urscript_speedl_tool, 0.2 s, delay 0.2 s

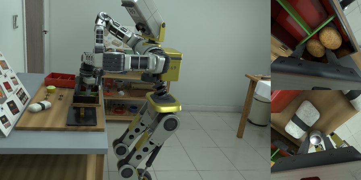R -183 499 1500, 0 100 0, 36 0 93, 43. L -232 494 1279, -12 99 -3, 71 6 -70, 69. Base. Camera 537, 3 32 95, 100 -10 0

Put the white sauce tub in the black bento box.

speedl(in_tool([0.000, 0.000, -0.027, 0.00, 0.00, 0.00]), a=5) # right
rq_move(170) # right
speedl(in_tool([0.000, -0.001, -0.026, 0.00, 0.00, 0.00]), a=5) # left
rq_move(95) # left
set_base([0.000, 0.000, 0.00])
